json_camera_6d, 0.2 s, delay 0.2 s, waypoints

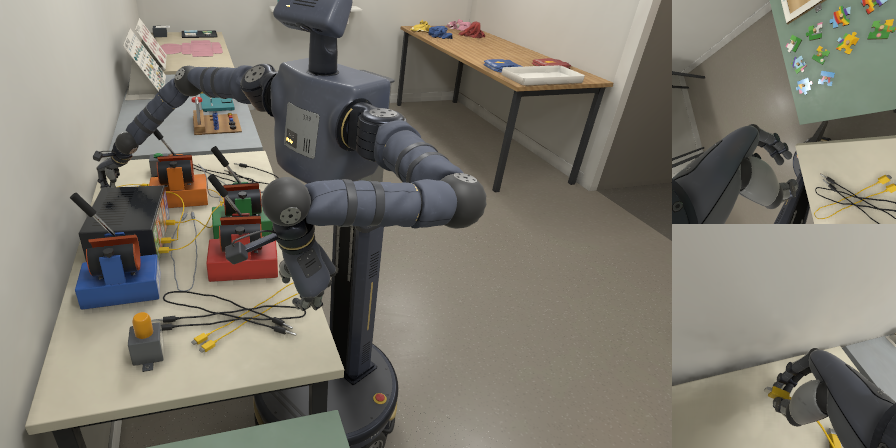R -814 -123 1811, -9 89 44, -84 -31 44, 6, tips 14 35 124, 24 55 126, 6 58 125, -10 42 57, -22 41 51. L -77 117 914, -28 30 91, -60 -79 8, 28, tips 15 -25 124, 24 -69 126, 6 -68 125, -10 -40 66, -22 -39 60. Base. Camera 1711, 4 -85 -52
{"right": {"position": [-0.814, -0.123, 1.811], "rotation": [-0.529, 0.329, -0.782, -0.843, -0.306, 0.442], "gripper": 0.006, "thumb": [0.014, 0.035, 0.124], "index": [0.024, 0.055, 0.126], "middle": [0.006, 0.058, 0.125], "ring": [-0.010, 0.042, 0.057], "little": [-0.022, 0.041, 0.051]}, "left": {"position": [-0.077, 0.117, 0.914], "rotation": [-0.748, 0.527, -0.404, -0.603, -0.794, 0.080], "gripper": 0.028, "thumb": [0.015, -0.025, 0.124], "index": [0.024, -0.069, 0.126], "middle": [0.006, -0.068, 0.125], "ring": [-0.010, -0.040, 0.066], "little": [-0.022, -0.039, 0.060]}, "base": [0.000, 0.000, 0.000]}

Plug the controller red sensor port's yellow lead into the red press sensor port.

{"right": {"position": [-0.812, -0.155, 1.768], "rotation": [-0.484, 0.345, -0.804, -0.871, -0.282, 0.403], "gripper": 0.000, "thumb": [0.018, 0.059, 0.115], "index": [0.021, 0.042, 0.120], "middle": [0.005, 0.049, 0.120], "ring": [-0.010, 0.042, 0.056], "little": [-0.021, 0.041, 0.051]}, "left": {"position": [-0.077, 0.117, 0.915], "rotation": [-0.748, 0.527, -0.405, -0.602, -0.795, 0.078], "gripper": 0.028, "thumb": [0.015, -0.026, 0.124], "index": [0.024, -0.069, 0.126], "middle": [0.006, -0.068, 0.125], "ring": [-0.010, -0.040, 0.066], "little": [-0.021, -0.039, 0.060]}, "base": [0.000, 0.000, 0.001]}
